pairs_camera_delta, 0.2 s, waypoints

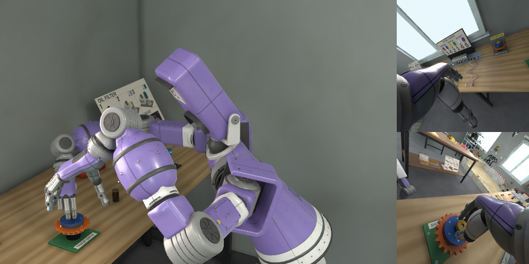R -416 264 1611, -1 93 36, 21 35 -91, 27, tips 15 25 125, 24 67 126, 6 67 125, -10 40 66. L -272 159 1123, -1 93 36, 100 -1 7, 96, tips 15 12 123, 21 -106 124, 4 -106 125, -13 -107 122. Base. Camera 933, 1 -93 -36

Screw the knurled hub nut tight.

R: position x=+0 y=+0 z=+0 rotation rx=+0.1 ry=+0.0 rz=+0.0 grip=-5 thumb thumb_x=+0 thumb_y=+0 thumb_z=+0 index index_x=+0 index_y=-5 index_z=+0 middle middle_x=+0 middle_y=-5 middle_z=+0 ring ring_x=+0 ring_y=+0 ring_z=+0 | base forward=+0 left=+0 turn_left=+0.0
